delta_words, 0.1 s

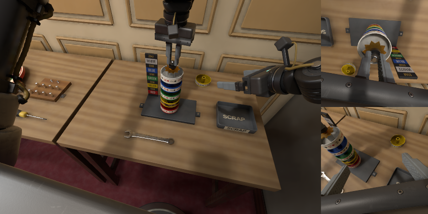R 243 317 383, -40 57 72, 88 0 48, 110. L 42 293 451, 0 100 0, -93 0 37, 16. Base. Head 15 50. Camera 568, 0 77 64, 100 0 0

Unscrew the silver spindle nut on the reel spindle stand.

R right 0 L right 0 ccw 1 close 16 B500500500
